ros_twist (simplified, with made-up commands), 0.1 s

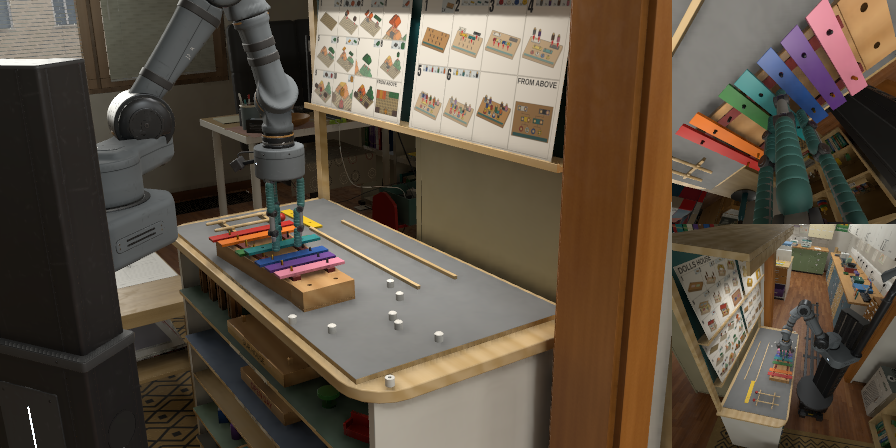R 414 -131 86, -1 1 -100, -57 -82 0, 41. Base. Camera -839 -883 586, 85 43 -31, 44 -90 -4

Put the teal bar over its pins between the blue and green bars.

twist: {linear: {x: 0.000, y: -0.002, z: -0.017}, angular: {x: 0.00, y: 0.00, z: 0.00}}
gripper: {position: 0.031}
cmd_vel: {linear: {x: 0.000, y: 0.000}, angular: {z: 0.00}}
